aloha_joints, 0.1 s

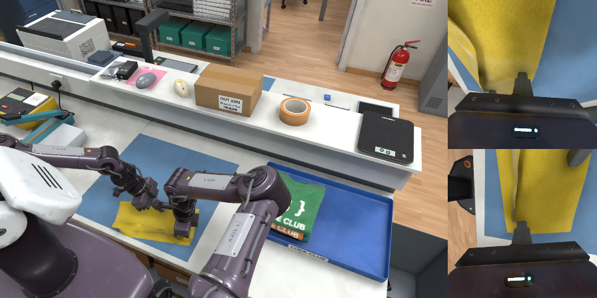R joints 96 6 -121 94 -56 4 71, 417 18 16, -1 5 -100, 96 29 0, 0. L joints 83 56 -111 105 -39 2 -118, 469 150 17, 14 -45 -88, 96 29 0, 0. Torso joints 784. Base. Camera -15 -320 975, 64 28 -72, 40 -92 -1
[1.450, 0.976, -1.946, 1.824, -0.687, 0.043, -2.061, 0.00, 1.673, 0.112, -2.111, 1.645, -0.982, 0.076, 1.232, 0.00, 0.784, 0.000, 0.000, 0.000]

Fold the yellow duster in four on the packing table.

[1.445, 0.972, -1.948, 1.818, -0.684, 0.041, -2.062, 0.00, 1.672, 0.121, -2.105, 1.683, -0.988, 0.057, 1.254, 0.00, 0.783, 0.000, 0.000, 0.000]
